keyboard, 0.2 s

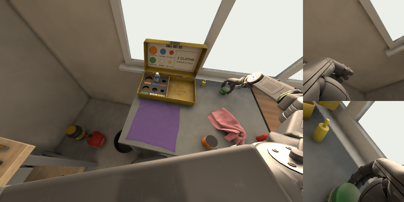R 532 556 475, 0 100 0, -15 0 99, 48, tips 12 3 105, 20 62 106, 5 65 106, -9 34 56, -18 33 49. L -408 29 266, 0 100 0, 15 0 -99, 81, tips 13 10 103, 18 -89 104, 3 -90 105, -11 -90 102, -24 -88 86. Base. Head -9 56. Camera 595, 0 83 55, 100 0 0

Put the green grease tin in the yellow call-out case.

R> x19 thumb 1 18 -1 index -1 -8 -2 middle 0 -9 -2 ring 0 0 -2 little 0 0 -2
